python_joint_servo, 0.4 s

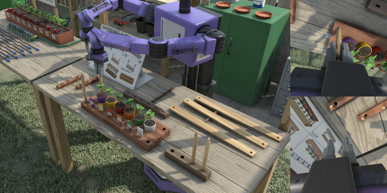R joints 116 83 65 112 -52 -109 -17, 439 -401 184, 0 0 -100, 98 -17 0, 22. L joints 92 -13 88 52 -52 -108 -60, 515 -137 178, 0 0 -100, -34 94 0, 15. Torso joints 813. Base. Camera 1118 1136 1008, -47 -66 -58, -81 58 -1
right.servo_j([2.027, 1.455, 1.129, 1.952, -0.904, -1.900, -0.300])
right.gripper.move(0.022)
left.servo_j([1.614, -0.226, 1.529, 0.906, -0.901, -1.893, -1.052])
left.gripper.move(0.015)
torso.move(0.813)
base.move(0.000, 0.000, 0.000)

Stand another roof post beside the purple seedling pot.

left.servo_j([1.614, -0.228, 1.529, 0.903, -0.901, -1.893, -1.052])
left.gripper.move(0.036)
